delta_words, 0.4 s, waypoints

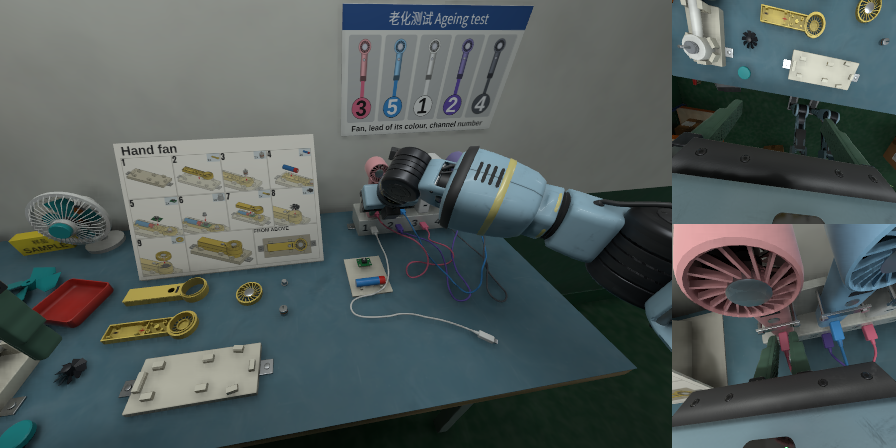R 103 359 518, -9 78 62, 99 0 15, 15. L -321 218 103, 0 100 0, 99 0 10, 110. Base. Camera 453, 0 61 79, 100 0 0

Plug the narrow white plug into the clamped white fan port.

R right 1 up 7 near 6 ccw 1 open 10 L away 1 B500500500
